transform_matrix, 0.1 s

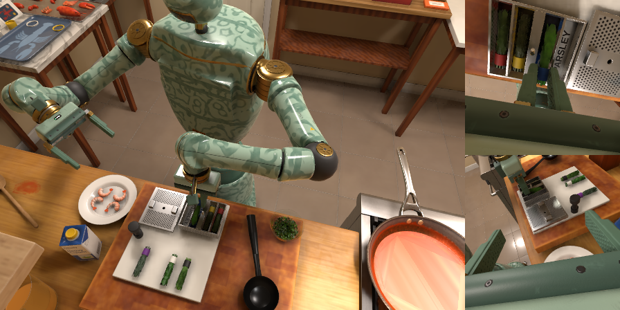R 512 -71 1160, 2 89 -46, 100 -3 -1, 110. L 456 203 1024, 10 2 -100, 22 -97 1, 15. Base. Camera 754 462 1740, -54 -28 -79, -47 88 1
right matrix: 0.018 1.000 0.020 0.512 0.460 -0.026 0.887 -0.071 0.888 -0.007 -0.461 1.160; gripper: 0.110
left matrix: 0.970 0.224 0.097 0.456 0.224 -0.975 0.017 0.203 0.098 0.006 -0.995 1.024; gripper: 0.015
base: 0.000 0.000 0.000

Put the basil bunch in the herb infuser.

right matrix: 0.018 1.000 0.020 0.512 0.460 -0.026 0.888 -0.071 0.888 -0.007 -0.460 1.160
left matrix: 0.969 0.225 0.099 0.457 0.224 -0.974 0.017 0.204 0.100 0.006 -0.995 1.019; gripper: 0.012
